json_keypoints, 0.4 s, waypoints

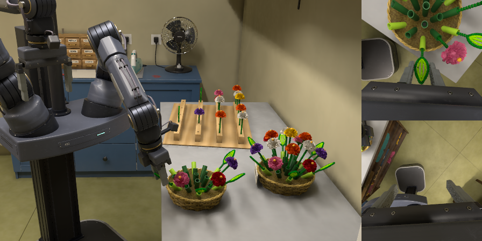R 389 -218 1203, 0 0 -100, 0 -100 0, 110. L 559 34 913, 5 26 -97, 98 -18 0, 32. Base. Camera 1312 -612 1512, -67 64 -38, 69 73 2
{"right": {"points": [389.1, -218.6, 1323.3, 389.1, -153.4, 1203.4, 388.9, -283.4, 1203.2]}, "left": {"points": [553.1, 3.0, 1029.4, 584.4, 29.0, 913.5, 532.8, 38.4, 913.5]}, "base": [0.0, 0.0, 0.000]}

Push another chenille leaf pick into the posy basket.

{"right": {"points": [389.7, -217.7, 1323.5, 389.6, -152.7, 1203.5, 389.4, -282.7, 1203.5]}, "left": {"points": [550.9, -5.9, 1022.0, 578.9, 28.5, 908.4, 537.1, 36.1, 908.4]}, "base": [-0.1, 0.2, 0.000]}
